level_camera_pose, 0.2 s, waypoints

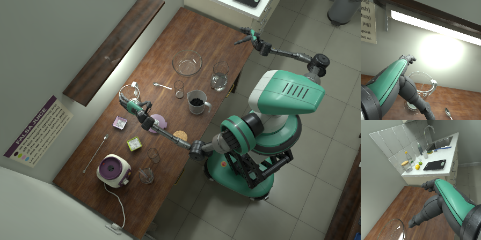R 302 1466 1134, -81 50 31, 37 1 93, 96, tips 15 -12 123, 21 106 124, 4 106 125, -13 107 122, -28 104 102. L -323 1524 756, 3 53 85, 95 25 -18, 96, tips 15 37 106, 21 -130 107, 4 -130 108, -13 -131 105, -30 -124 85. Base. Camera 1794, -4 93 37, 100 4 0
R575866534419550531537501593096t500500500i500500500m500500500r500500500l500500500 L419881439503553585595525482096t500500500i500500500m500500500r500500500l500500500 B500500500

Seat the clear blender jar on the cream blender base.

R576867534419550531537501593096 L414891439492531595598518503096i500501501r500502502l500499498 B500501500
